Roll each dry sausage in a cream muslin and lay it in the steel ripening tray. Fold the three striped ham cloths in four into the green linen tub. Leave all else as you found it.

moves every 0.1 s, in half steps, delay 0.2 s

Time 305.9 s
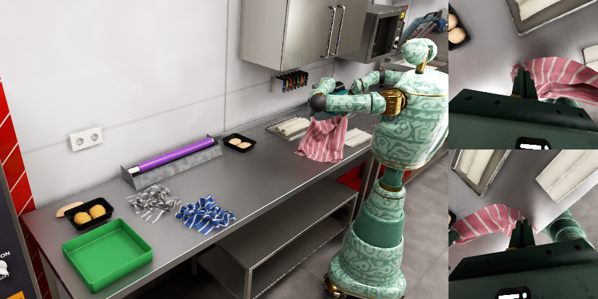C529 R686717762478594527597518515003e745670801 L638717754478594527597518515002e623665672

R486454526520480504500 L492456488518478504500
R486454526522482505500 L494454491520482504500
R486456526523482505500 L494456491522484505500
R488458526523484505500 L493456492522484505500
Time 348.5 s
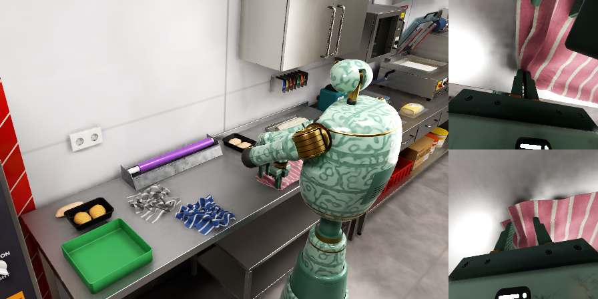C529 R566775678501600499575500567041e634700683 L582777653499600501575500566004e540701598

R495500495
hold
hold
hold
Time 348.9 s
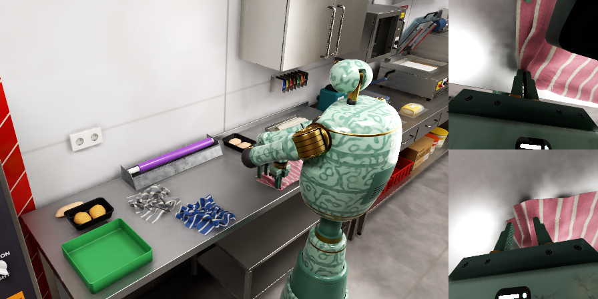C529 R564774676501600499575500567041e633700682 L582777653499600501575500566004e540701598

R500504498502500498500
R502506498504500499500
R503508496504500499500
R502508498505500497500
hold
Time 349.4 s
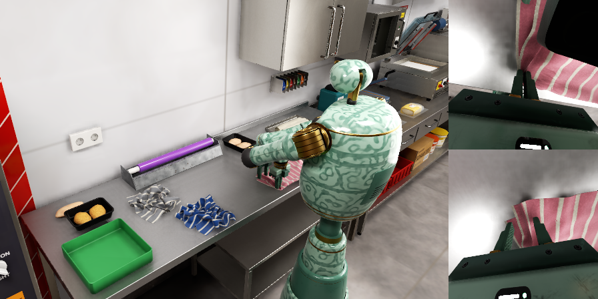C529 R564775676501600501575498567041e632700682 L582777653499600501575500566004e540701598

hold
hold
R500500500
R500504500
R500508498
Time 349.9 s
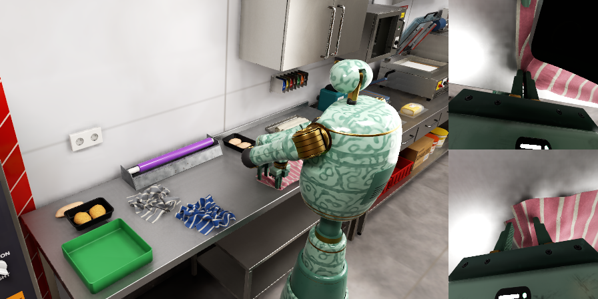C529 R564776676503600503575496567041e631700681 L582777653499600501575500566004e540701598

R500508500
R500506500
R502508500
hold
hold
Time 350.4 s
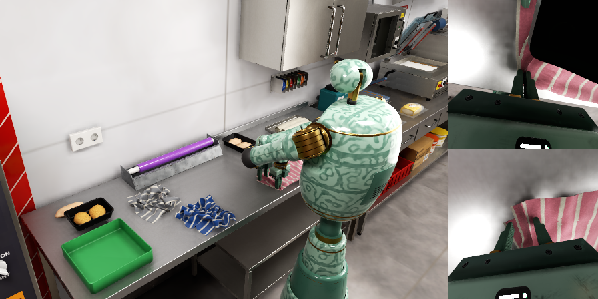C529 R564777675503600503575496566041e631701680 L582777653499600501575500566004e540701598

hold
R502506500
R502506500500500498494
R504506503
R505506503500500500496
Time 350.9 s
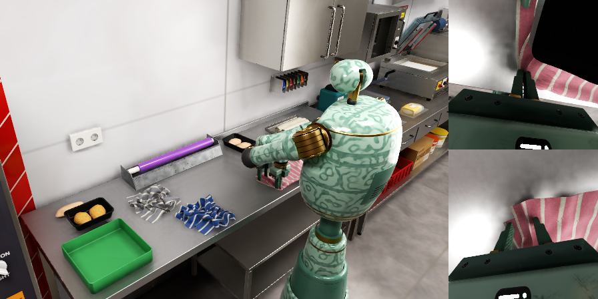C529 R564777675502600502575497566041e631701680 L582777653499600501575500566004e540701598

R505508505
R505506505500500498495
R505506505
R505508505502500498495
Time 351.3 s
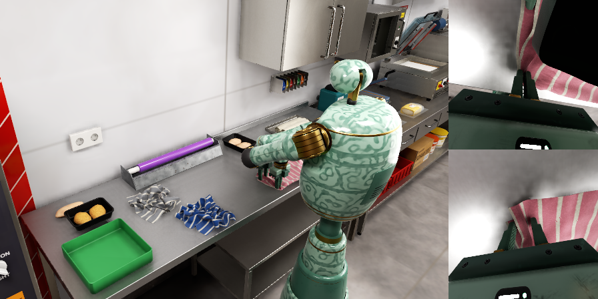C529 R564777676501600502575498567031e632701681 L582777653499600501575500566004e540701598

R507508506
R507508506500500498495
R507506506
R507506506500500498495
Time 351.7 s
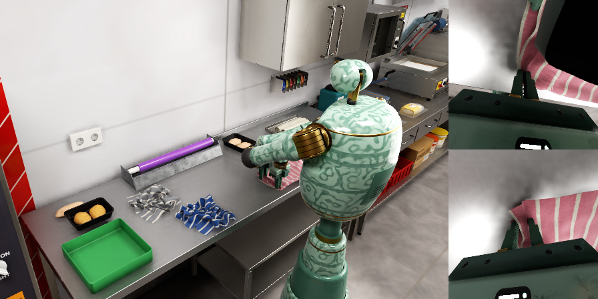C529 R565777676502600503574497567022e632701681 L582777653499600501575500566004e540701597

R507508506
R505508505500500500496
R505508505
R505506505500500500497
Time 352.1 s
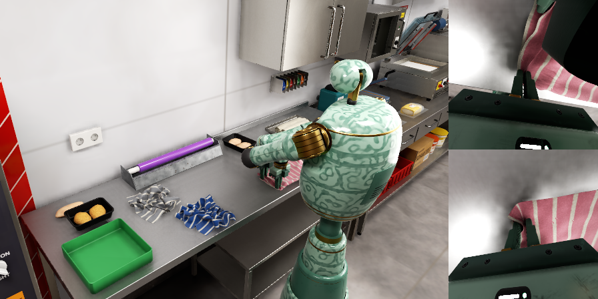C529 R566777677502600502574497567013e633701681 L582777653499600501575500566004e540701598

R507506506
R505508505
R505508505
R505506505
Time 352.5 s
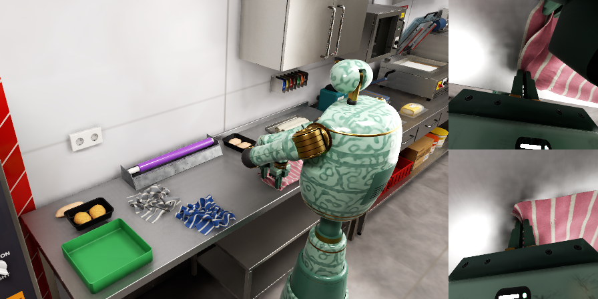C529 R566777677502600502574497567004e634701682 L582777653499600501575500566004e540701598

hold
R503508505
hold
hold
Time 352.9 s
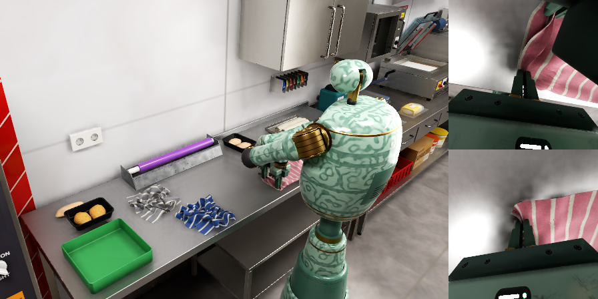C529 R567777677502600502574497567004e634701682 L582777653499600501575500566004e540701597

hold
R501496504500508500500 L502496498498506500500
R501486506500512500500 L504486501498512498500
R499474506500516502500 L507474504498514498495
R499468504498516502500 L507468504498514500500
R502466502499512504500 L507466504500512500500
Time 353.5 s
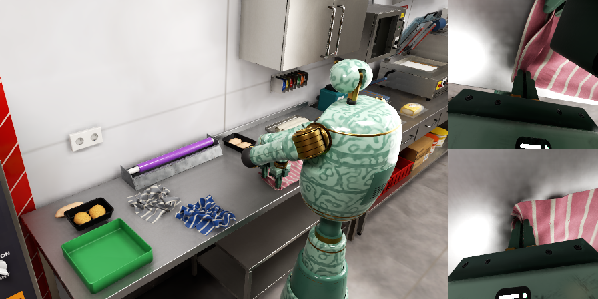C529 R567776678502600502577497564004e635701683 L582776653500600500577500563003e539700598

R503464507 L507466506500508500500
R504462509502504502500 L506462509502504502500
R504462511 L510460512
R509460514504502503500 L510458512502502502500
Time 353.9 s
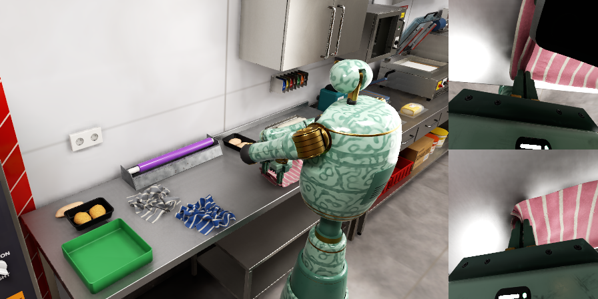C529 R567770679500600501582499557004e637698687 L583770654500600500582500557002e538697600

R511458517 L509458514502502502500
R510456519504502503500 L509456514504502503500
R511456517504502503500 L507456514504502503500
R511454517505506505500 L504454511503506505500
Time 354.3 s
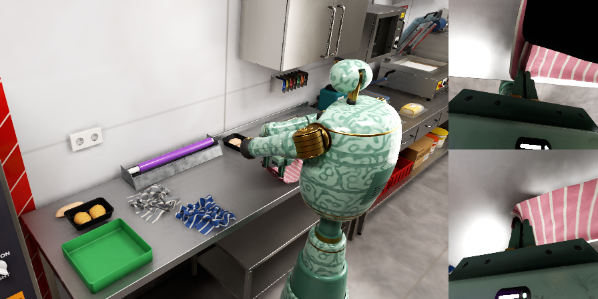C529 R568762681498600503583500556004e640695691 L585762656498600501583501556002e538692603

R512452519505510505500 L504452511505510507500
R512450519505512507500 L504452511507512508500
R514450519507514508500 L503450513507512508500
R514450521507514508500 L501448513506514509500
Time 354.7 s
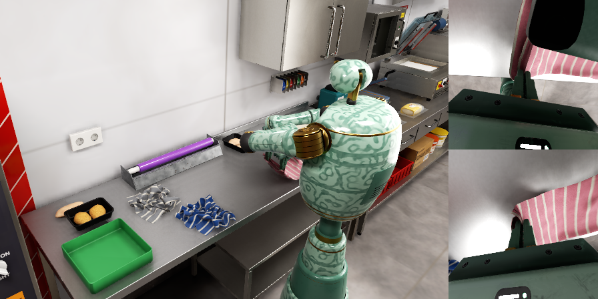C529 R571751686495600506585501552004e644690696 L586751660495600505585502553002e538686606

R514450521507514508500 L502450511506514509500
R514448521506514509500 L500450510506514509500
R514448519508514510500 L500448510507514508500
R513450517508514510500 L498450510506516509500
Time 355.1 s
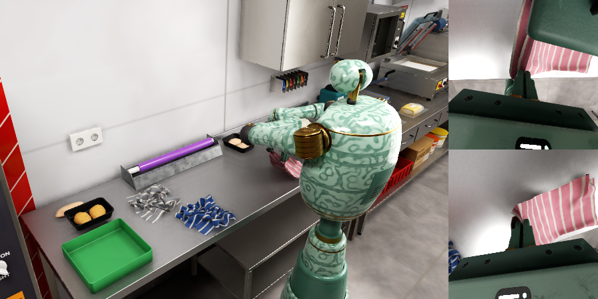C529 R573741690490599511590504544004e649685701 L586741662489599511589505545002e537679609

R509454514506516509500 L496452507506516509500
R507454514506518511500 L492454507504518511500e499472506
R508454512505520513500 L491454506503520513500e497472504
R506454509505522513500 L489456504503522515500e499470504
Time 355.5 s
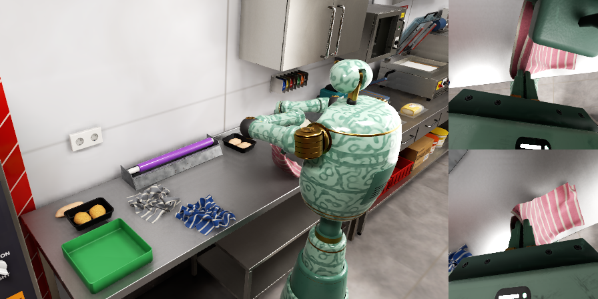C529 R576731693484597518593509535004e653679704 L586731665484597517593509535002e537671611

R507456508503522515500 L487454501505522517500e496466501
R507456506503522515500 L484456501505522517500
R507458506503522515500 L482458500503522515500
R507460504505522515500 L482458500503520515500
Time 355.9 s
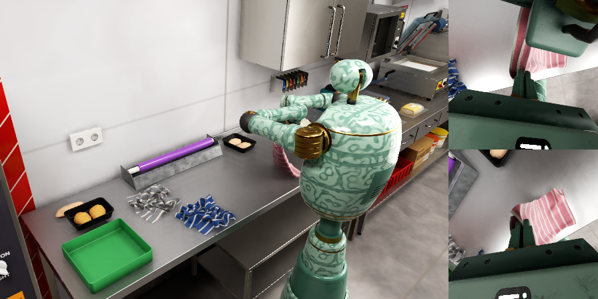C529 R577721695478595523596517521004e657674706 L584721666477595523596518521002e536665612

R507460504505522515500 L480458500505520515500
R507460504505522515500 L480460498505522515500
R506460501503522515500 L478460497503522515500
R504464501503522515500 L478462497503522517500
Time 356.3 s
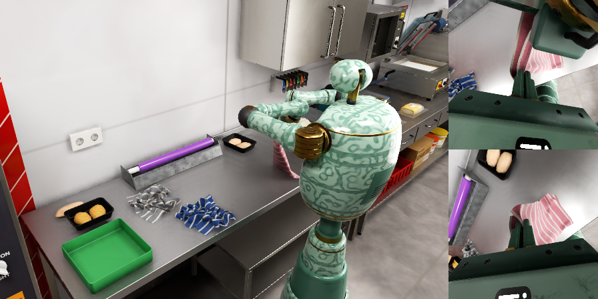C529 R579713696471591530596528507004e660670708 L580713666471591529596528507002e534659611

R502464500503522515500 L478462499503520517500
R500466498503520515500 L478466499501518516500e490484490
R499464496503520517500 L476464497498518518500e490484490
R497466495501518516500 L476466497498518518500
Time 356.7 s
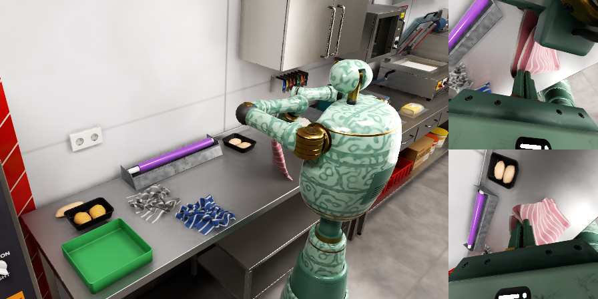C529 R580705696467587536592538493004e662666709 L575705666466587537592539493002e532654608

R497468493500518518500 L476468497500518518500
R496470491500518518500 L474470497500518518500
R494472489501516516500 L475470495500516518500
R492470488501516516500 L473470494501516516500
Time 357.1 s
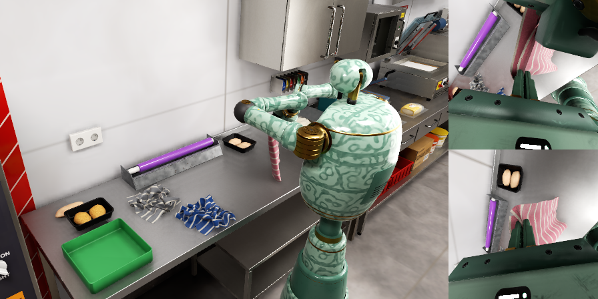C529 R579698695462583541586548482004e662663709 L571699666461583540586548483002e530651606

R492472488499516516500 L473472494499516516500
R491472486499516516500 L473472494499516516500
R491472486501516515500 L473472494499516516500
R493472486501516515500 L473472494501514516500
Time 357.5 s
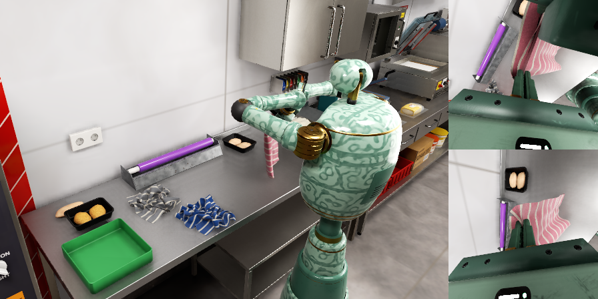C529 R578692693457578546576559472004e660659709 L565692665457578546576559473002e527649602

R493474486501516515500 L473472494501514516500
R493474486499514514500 L475474495499514516500e486500481
R491474486497514514500 L475474493497512514500e486504481
R489474483497512514500 L473474492497512514500e486500479
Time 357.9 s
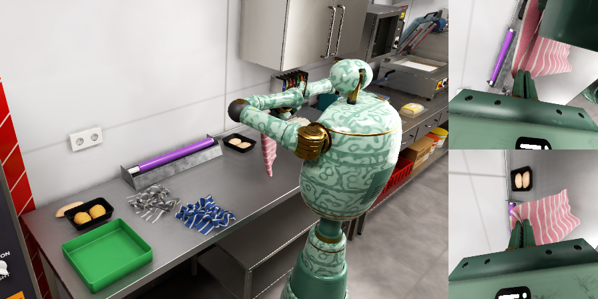C529 R576686689454572551564567463004e656655708 L559686664453572551564568464002e523647598

R489476483497512514500 L473476490497512516500e486498479
R488476481498512512500 L473476490497510514500
R488478481498510512500 L473478490497508514500
R488480481498510512500 L473478490498508512500
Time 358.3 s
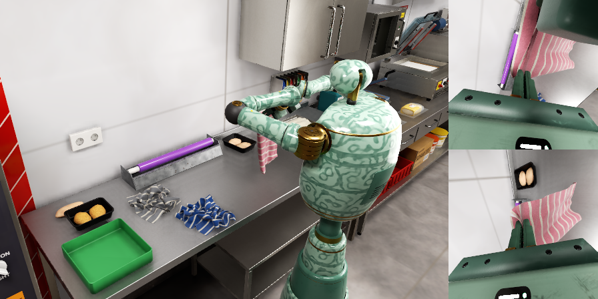C529 R574681686451568554553573457004e652651706 L554681663451568554553573457002e520648593

R489482483498510510500 L477480491498508512500
R494488491 L485488495498504508500
hold
R502498500500500500500
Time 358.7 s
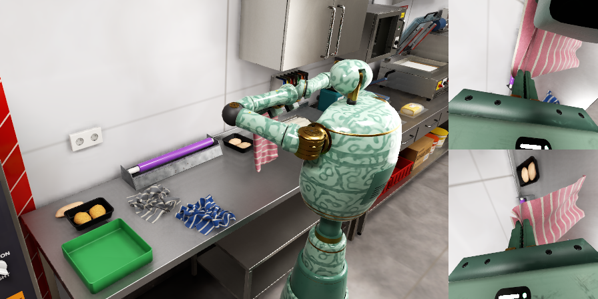C529 R571677682449565556544576452004e647646704 L549676661449565556544576452002e517648589

hold
R502500500
hold
hold
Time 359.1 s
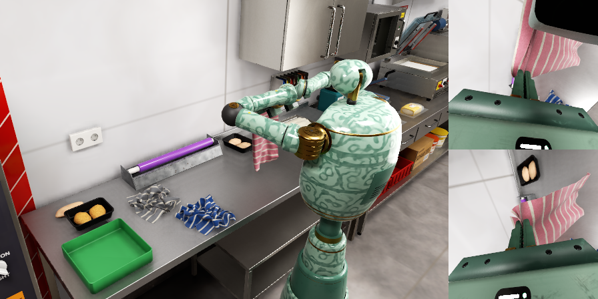C529 R571676682449565556543576451004e647645704 L548676661448564557543577452002e517647588

hold
hold
hold
hold
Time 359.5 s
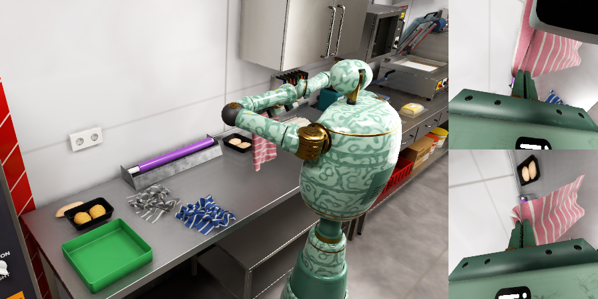C529 R570676682449565556543576451004e647645704 L548676661448564557543577452002e517647588

hold
hold
hold
hold
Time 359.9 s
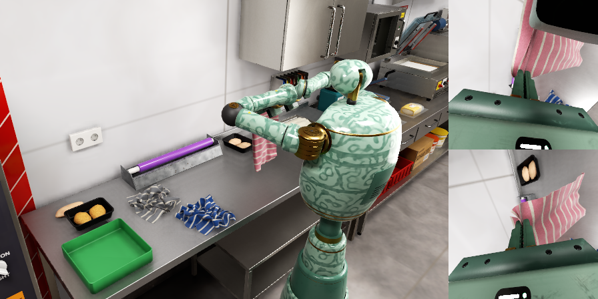C529 R570676682449565556543576451004e647645704 L548676661448564557543577452002e517647588

hold
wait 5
B500501500
B501505502
B502511505
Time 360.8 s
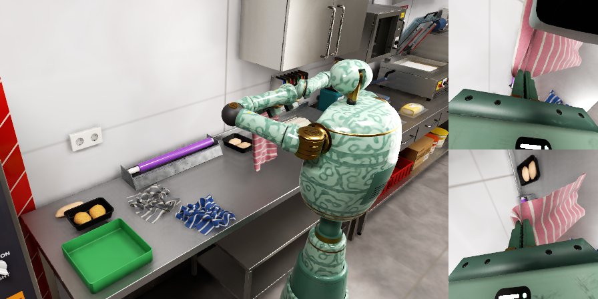C529 R570676682449565556543576451004e647645704 L548676661448564557543577452002e517647588

B504518509
B505525512
B506531515
B507538518
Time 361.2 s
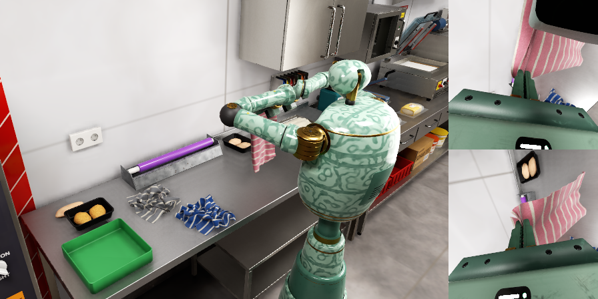C529 R566676679448565556543576452004e642645702 L544676658448564556543577452002e514647585

B508544521
B509548522
B509552525
B510557527
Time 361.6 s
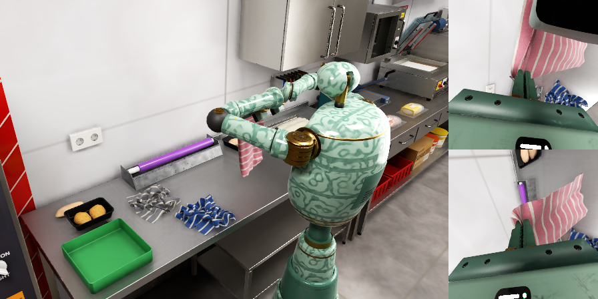C529 R548676667445565553546576454004e623645694 L527676646445564553546577455002e501647571

B510560528
B511564530
B512566531
B512566531
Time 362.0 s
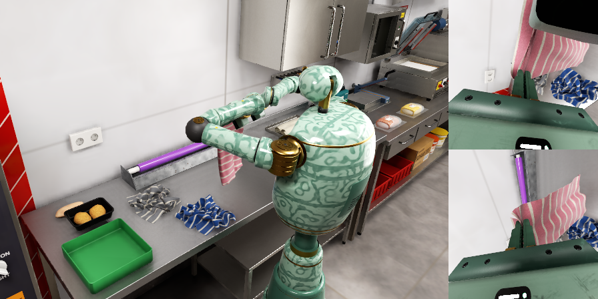C529 R523676648442565549549576457004e595645680 L504676625441564549549577458002e483647548

B511566531
B511568532
B511566531
B512565531
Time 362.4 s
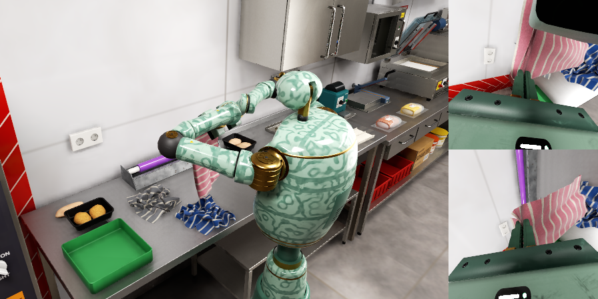C529 R494676622438565543553576462004e563645661 L477676597437564543552577463002e464647519

B511562530
B510559528
B510555526
B509551524
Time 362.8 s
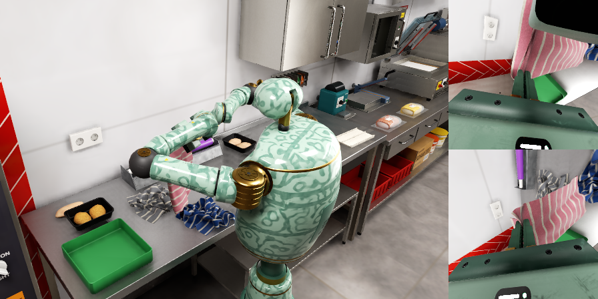C529 R468676594434565538556576467004e534645639 L453676568433564538556577468002e447647489

B508546522
B508541519
B507536517
B506529514
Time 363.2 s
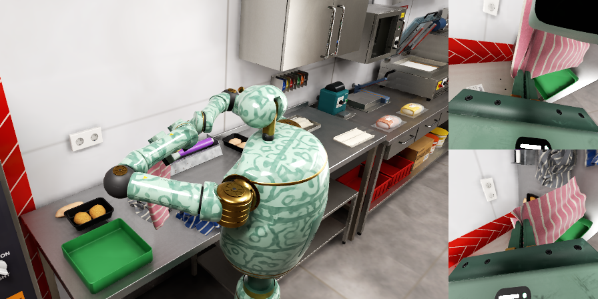C529 R450676570431565533558576471004e512645620 L437676543431564533558577472002e436647464

B504522510
B503516507
B502509504
hold
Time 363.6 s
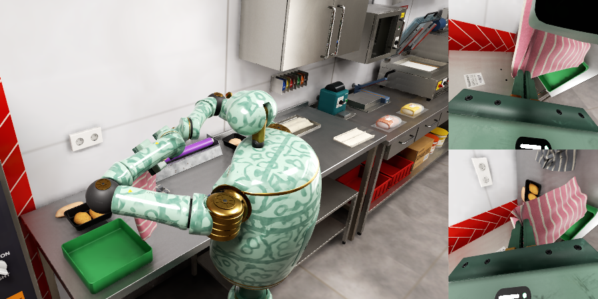C529 R439676556430565530559576473004e500645608 L428676528430564530559577474002e431648449

hold
hold
hold
hold
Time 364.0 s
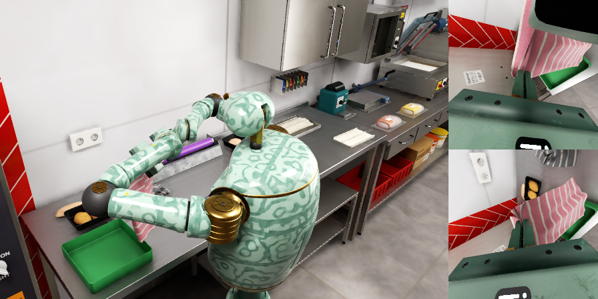C529 R438676554430565529559576474004e498645606 L426676526429564530559577474002e430648447

hold
hold
hold
hold
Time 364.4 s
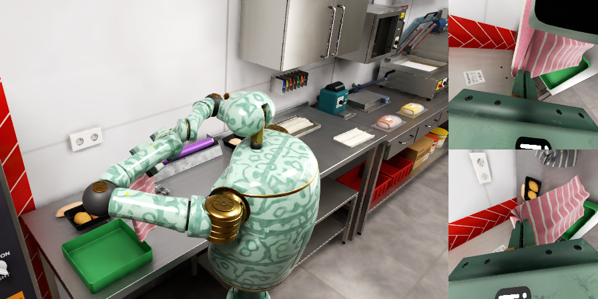C529 R438676554430565529559576474004e498645606 L426676526429564530559577474002e430647447

hold
R500498498500500500500 L500500498500500500500
hold
R502500500
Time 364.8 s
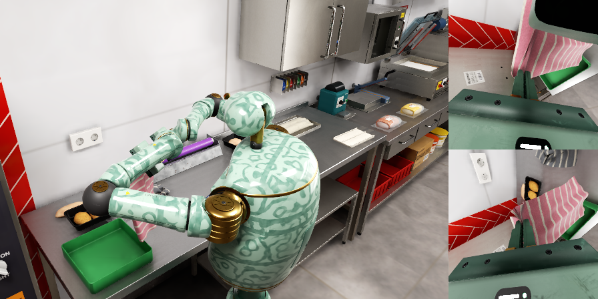C529 R438676554430565529559576474004e498645606 L427676526429564529559577474002e430647447

hold
hold
hold
hold
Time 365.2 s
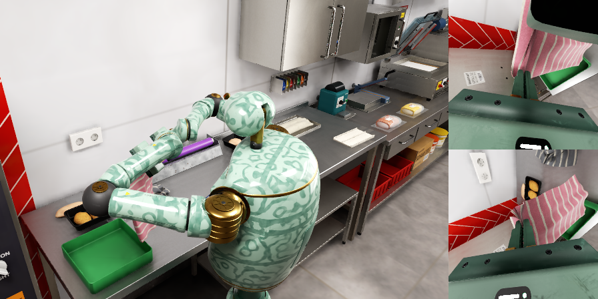C529 R438676554430565529559576473004e498645606 L427676526429564530559577474002e430648447

hold
hold
hold
hold
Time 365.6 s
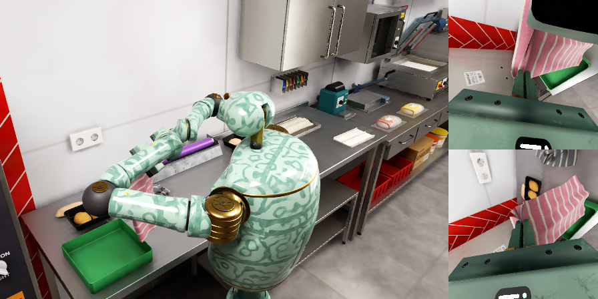C529 R438676554430565529559576473004e498645606 L427676526429564530559577474002e430648447

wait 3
R494498501 L492498500500500500500
R486498499500502500500 L482496500
R480498498 L476496499498502500500
R478498497498504500500 L473498501
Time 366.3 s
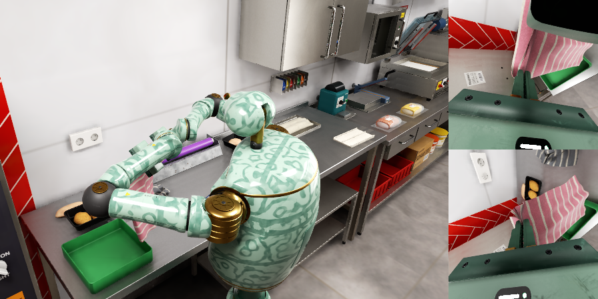C529 R437676554430565529559576473004e498645606 L426676526429564530558577473002e429648446

R478496499 L471496500500502500500
R478496499498504500500 L471496502500504500500
R476498499 L469496502498504500500
R474498497500504500500 L467496501498504500500
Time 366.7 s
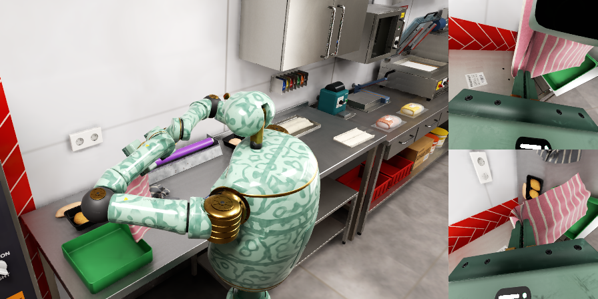C529 R433675553430565530558576471004e496646604 L420675526430565531558576472002e429651444

R472498498 L467496501
R472498498498504500500 L465496501500504500500
R472498498498504500500 L465496503500504500500
R469496500498504500500 L463496502498504502500
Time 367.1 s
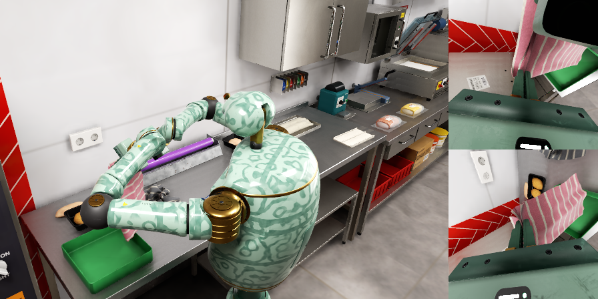C529 R428675553431565532557576469004e493646601 L414674526431566531558575469002e429654442

R467496499498504500500 L463496502498504502500
R469498500498504500500 L462496504498504500500
R470500498498504500500 L462498504500504500500
R467500499498504500500 L462496504500504502500
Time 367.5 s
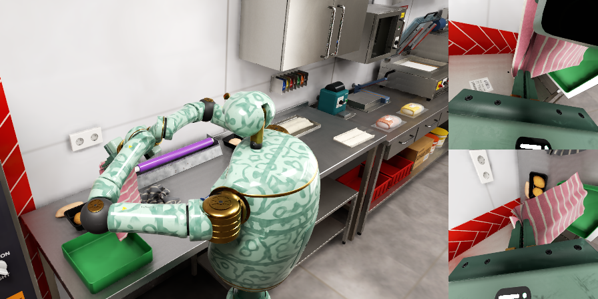C529 R420674553433566533557575465004e491647598 L405674527433566533557575466002e429657440

R467498499500504500500 L462498504498506502500
R467498499500504502500 L462498504498506502500
R467500499498504502500 L462498506500506502500
R469500502498506502500 L462498506500506502500
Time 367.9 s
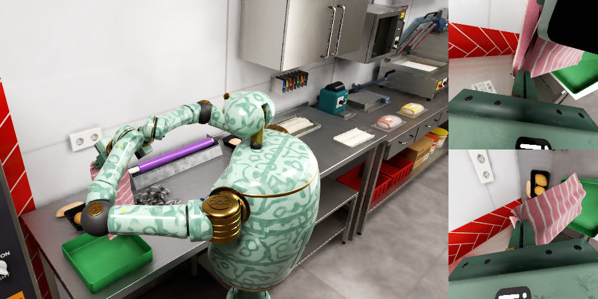C529 R414674553434567534556574463004e488648594 L398674528434567534556574463002e429659440

R469500500498506502500 L462498506500506502500
R467500499500506502500 L462498506500506502500
R469500500500506502500 L462498506500506502500
R471500502498506502500 L462498506498506502500
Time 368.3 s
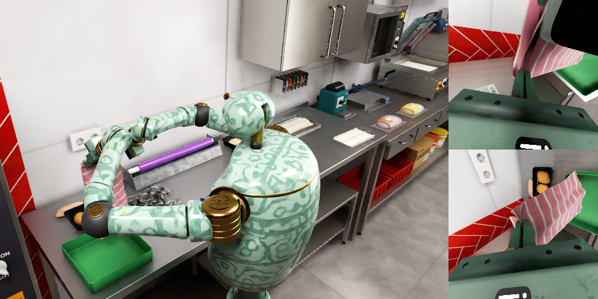C529 R407674553435567536553574459004e486649590 L389674530435567536553574460002e429660441

R471500502498506502500 L464498507500506502500
R471500502500506502500 L466498507500506502500
R471500500500506502500 L466500507499506504500
R473500501500506502500 L466500507499506504500
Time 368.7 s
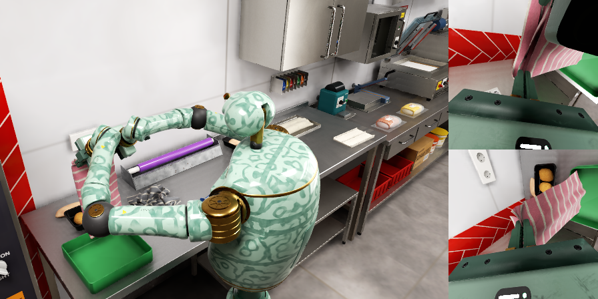C529 R400674554436567539551574456004e483650585 L381674531436567539551574456002e429661442

R473500502 L468500508500506502500
R475502503498504502500 L468498506500506502500
R477502503497506504500 L470498506500504502500
R477502501 L472500506498504502500
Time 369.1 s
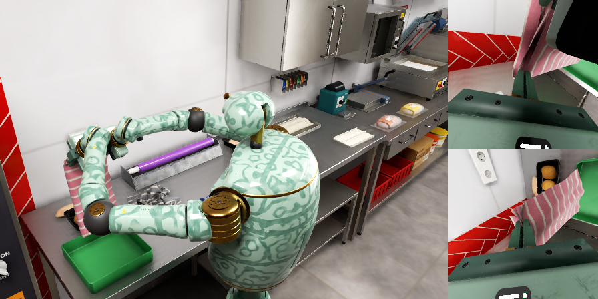C529 R394675554437566541549574454004e481651580 L374674533437566541548574454002e429662445

R479500502500504502500 L474500507498504502500
R481500502500504502500 L474500507499504504500
R482500500500504502500 L476498505
R484500501500504502500 L479500504500504502500
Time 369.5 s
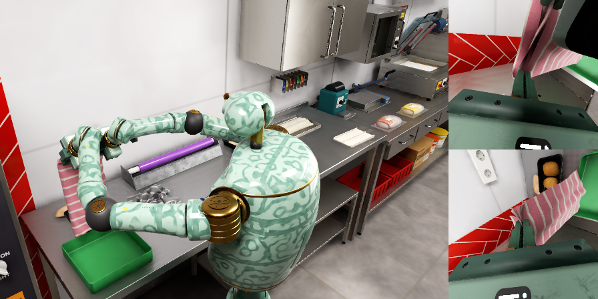C529 R389675554438566542546574452004e479651576 L368674534438567542547574451002e429661448

R492498500
hold
L502498500
hold
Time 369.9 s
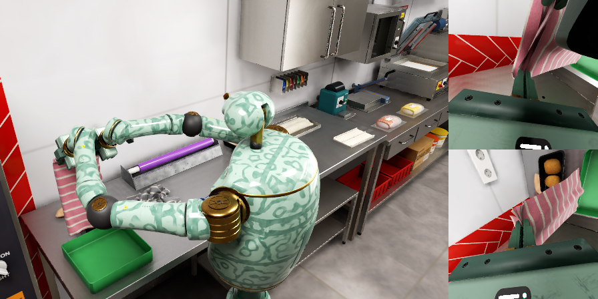C529 R386676555438566543544574450004e478651572 L364675535439566543545574450002e429661450

hold
hold
R500502500e498508500 L500502498
R500512500e497536495 L500512500e499522506
